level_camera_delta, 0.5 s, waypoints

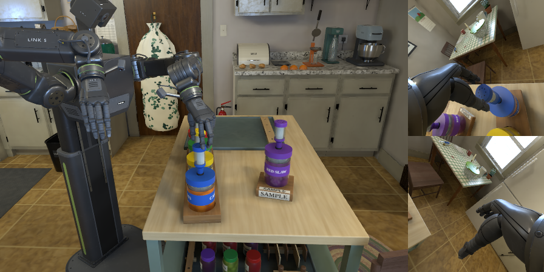R -249 262 686, 0 100 0, 32 0 -95, 81, tips 13 -10 103, 18 89 104, 3 90 105, -11 90 102, -24 88 86. L -22 345 777, 0 100 0, -56 0 83, 54, tips 12 -6 107, 22 -71 108, 6 -74 108, -8 -35 53, -18 -33 48. Base. Camera 1447, -1 39 92, 100 2 0

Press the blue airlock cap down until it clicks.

R501500499499499501500 L500498501500481500524t500513498i498486497m500489498r500501503l500500502 B500500500
